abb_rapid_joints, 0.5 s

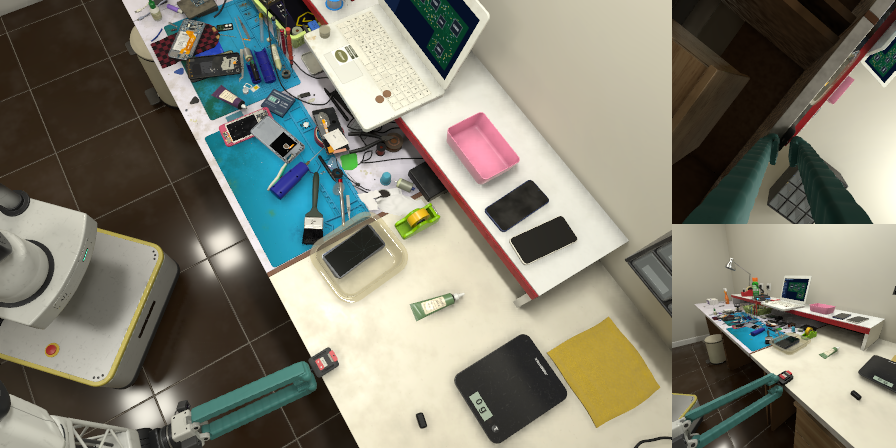R joints 29 46 124 -67 -90 -113, 971 -69 11, 78 63 7, -38 37 85, 18. Torso joints 164. Camera 1048 -115 1179, -8 35 -93, 96 27 1
MoveAbsJ [28.8,46.3,124.2,-67.4,-90.5,-113.0], vmax, fine, tool0;
g_MoveTo 17.7;
Set_torso [164.4];

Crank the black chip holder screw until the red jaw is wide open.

MoveAbsJ [28.7,43.2,125.0,-67.4,-83.9,-67.3], vmax, fine, tool0;
